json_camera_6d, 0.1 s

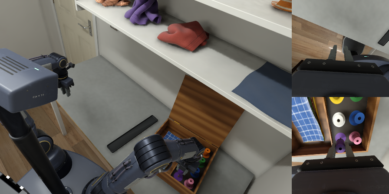R 183 373 956, -10 71 70, 80 47 -36, 29. L -460 -22 1084, -10 70 70, 87 40 -28, 23. Base. Camera 1835, 10 -70 -70
{"right": {"position": [0.183, 0.373, 0.956], "rotation": [0.589, -0.525, 0.614, 0.802, 0.475, -0.362], "gripper": 0.029}, "left": {"position": [-0.460, -0.022, 1.084], "rotation": [0.477, -0.586, 0.655, 0.873, 0.401, -0.277], "gripper": 0.023}, "base": [0.000, 0.000, 0.000]}

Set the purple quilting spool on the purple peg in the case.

{"right": {"position": [0.183, 0.380, 0.962], "rotation": [0.589, -0.526, 0.614, 0.802, 0.473, -0.364], "gripper": 0.024}, "left": {"position": [-0.460, -0.022, 1.084], "rotation": [0.477, -0.586, 0.655, 0.873, 0.401, -0.277], "gripper": 0.023}, "base": [0.000, 0.000, 0.000]}
